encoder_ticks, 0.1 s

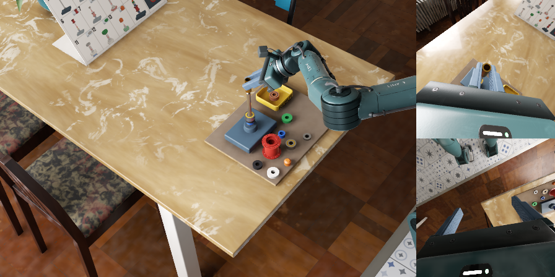R joints 95 7 -77 114 100 -100 108, 286 40 364, 0 0 -100, 0 100 0, 110. L joints 87 67 -107 97 32 -62 -88, 566 475 237, 61 47 -64, 61 -79 0, 17. Torso joints 469. Camera -449 1240 1573, 54 -32 -78, -60 -79 -9
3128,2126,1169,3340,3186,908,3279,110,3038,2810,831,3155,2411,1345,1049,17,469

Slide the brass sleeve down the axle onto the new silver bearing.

3132,2125,1174,3337,3191,905,3278,110,3004,2787,801,3124,2370,1379,1106,0,466
